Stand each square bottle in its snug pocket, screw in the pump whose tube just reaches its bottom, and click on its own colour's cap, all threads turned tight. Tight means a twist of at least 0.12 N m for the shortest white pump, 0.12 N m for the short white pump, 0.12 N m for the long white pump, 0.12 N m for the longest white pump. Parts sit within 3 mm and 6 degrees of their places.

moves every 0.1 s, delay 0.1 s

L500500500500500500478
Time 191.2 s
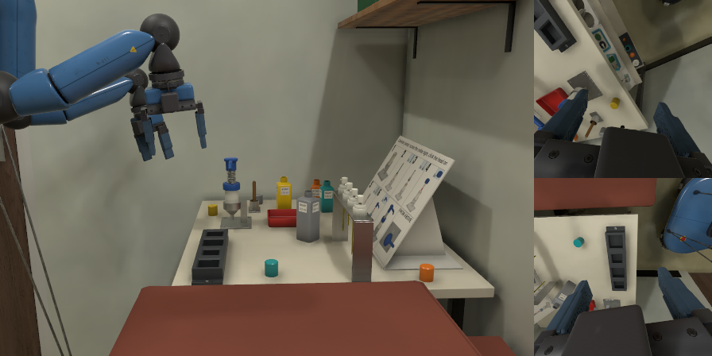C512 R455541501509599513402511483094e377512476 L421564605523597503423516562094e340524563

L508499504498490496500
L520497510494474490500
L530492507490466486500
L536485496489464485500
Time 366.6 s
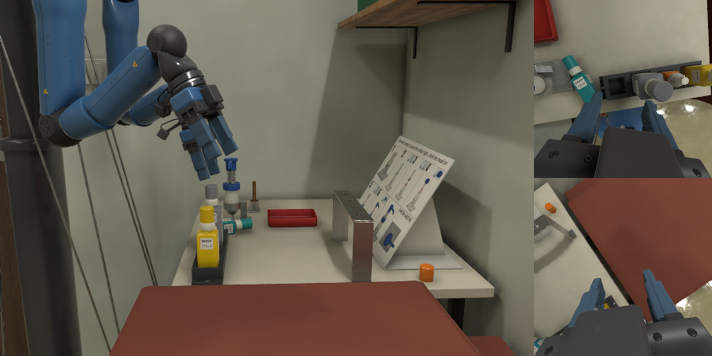C512 R481539476546587480461499408056e390529515 L463571565530595493477500403057e390529626

L498522525500482498500
L498524523500482498500
L498525521500483498500
L498526520500483498500
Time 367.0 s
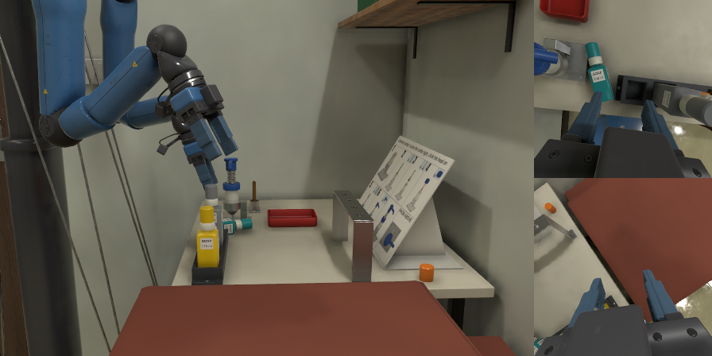C512 R481539476546587480461499408056e390529515 L463580574533594501502500400057e386528629

L499527518501482498500
L499525514501482498500
L499520509501484498500
L499512505500490499500
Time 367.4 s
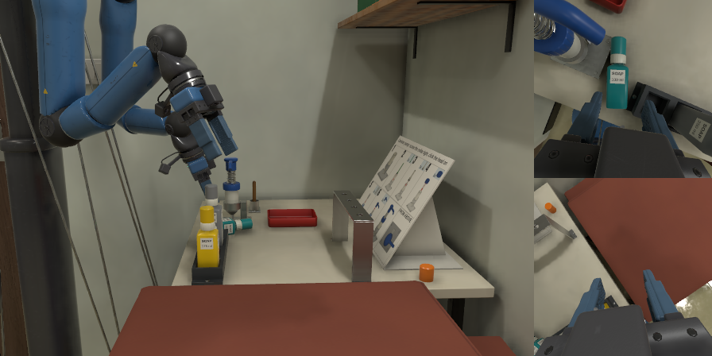C512 R481539476546587480461499408056e390529515 L463591582535593511529500404057e384528630

L500503502500497499500
hold
hold
L505514502
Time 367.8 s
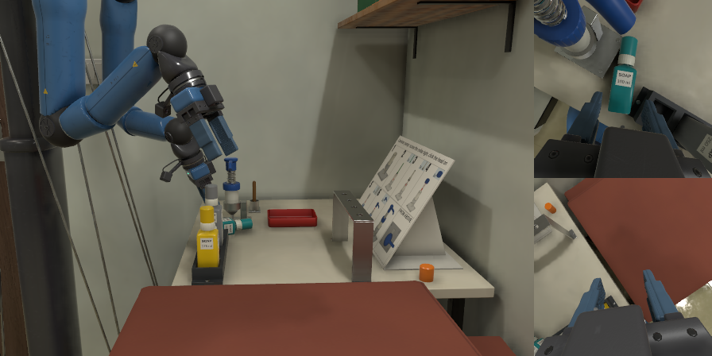C512 R481539476546587480461499408056e390529515 L462594584535593514537500407057e385528630

L510529505499499500500
L511531506
L510528505500499500497
L509524504500500500500
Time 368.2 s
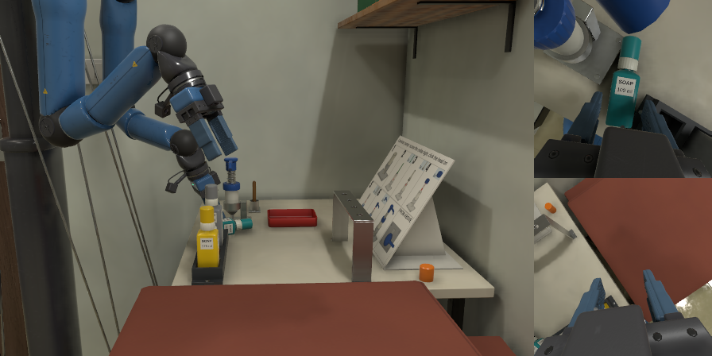C512 R481539476546587480461499408056e390529515 L466606586535593514538500408057e388529626

L507520503
L504511502
L501503501
hold
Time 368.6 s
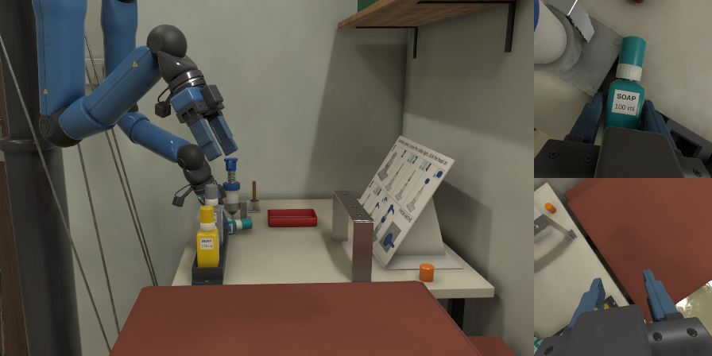C512 R481539476546587480461499408056e390529515 L469613587535593514538500408054e390529624

L500500500500500500485
hold
hold
hold
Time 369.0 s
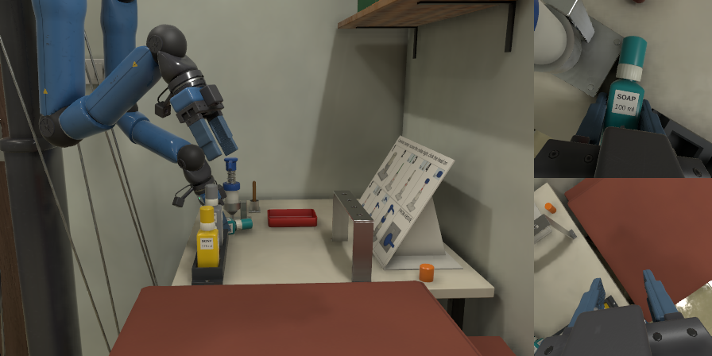C512 R481539476546587480461499408056e390529515 L469613587535593514538500408044e390529624

L500498500
L500490500
L500481500
L499475500
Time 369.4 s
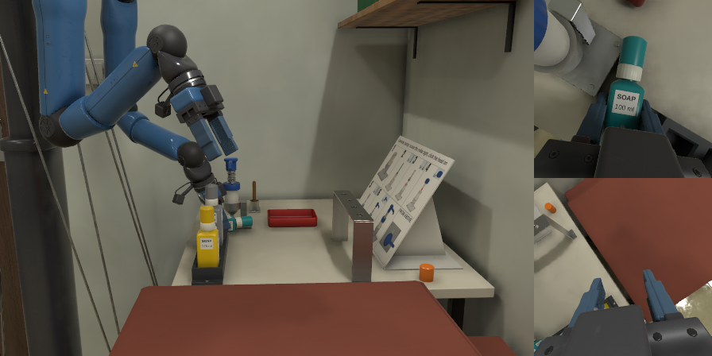C512 R481539476546587480461499408056e390529515 L469610587535593514538500408044e389529624

L500475500
L500485500
hold
hold
